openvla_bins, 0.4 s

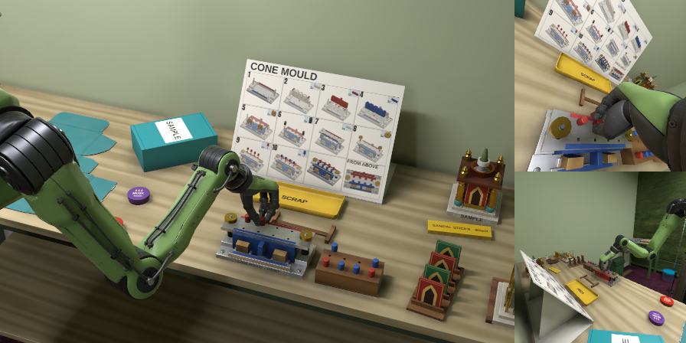R 9 106 1758, 13 87 47, 71 -41 57, 7, tips 15 35 125, 24 56 126, 6 58 125, -10 41 61. Base. Camera 1180, 1 -82 -57

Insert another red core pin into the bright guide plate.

128 128 128 128 128 128 27 127 122 129 129 132 129 128 132 129 128 128 128 128 128 128
